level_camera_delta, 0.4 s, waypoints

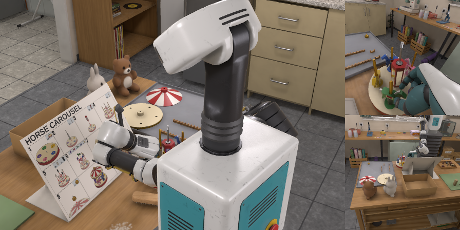R -83 948 1245, 0 88 48, 100 -2 4, 11, tips 16 28 124, 16 63 125, 6 44 66, -10 42 59, -22 40 54. Base. Camera 1860, 0 54 84, 100 0 0

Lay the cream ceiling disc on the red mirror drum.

R501473499500500500498t499502500i500501501m500500505r500500505l500500504 B500500500
